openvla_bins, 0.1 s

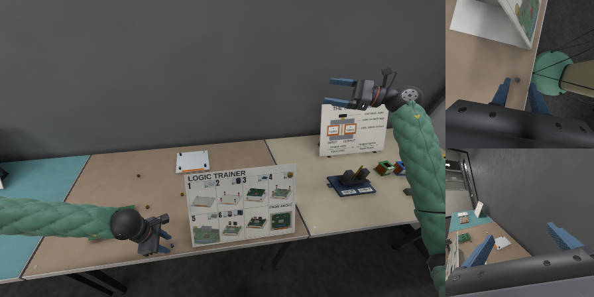R 397 -213 663, -87 -28 41, 47 -75 47, 110. L -210 360 680, 39 64 66, 14 67 -73, 38. Base. Camera 766, 0 -74 -67

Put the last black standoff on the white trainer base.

128 128 128 128 128 128 255 129 129 131 128 128 128 89 128 128 128
